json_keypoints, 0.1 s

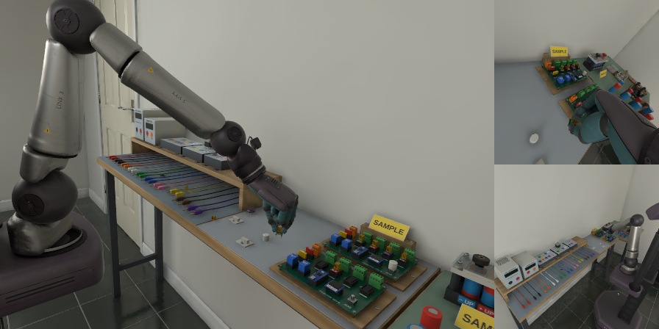R 463 -304 70, 14 4 -99, 48 -87 3, 0, tips 15 37 124, 16 56 125, 6 45 63, -10 43 56, -22 41 51. Base. Camera -24 -720 375, 65 72 -24, 75 -66 6
{"arm": {"points": [446.9, -308.0, 188.6, 458.3, -294.8, 69.4, 468.0, -312.3, 70.1], "thumb": [15.1, 36.9, 124.0], "index": [16.1, 55.7, 125.5], "middle": [6.4, 44.9, 62.8], "ring": [-9.9, 43.2, 55.8], "little": [-21.7, 41.5, 51.0]}, "base": [0.0, 0.0, 0.000]}

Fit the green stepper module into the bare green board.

{"arm": {"points": [456.1, -357.5, 187.8, 472.2, -349.7, 68.7, 476.4, -369.2, 69.7], "thumb": [16.9, 49.9, 119.6], "index": [18.2, 43.5, 121.4], "middle": [6.4, 45.0, 62.7], "ring": [-10.0, 43.5, 55.6], "little": [-21.3, 41.5, 51.0]}, "base": [0.2, 0.0, 0.000]}
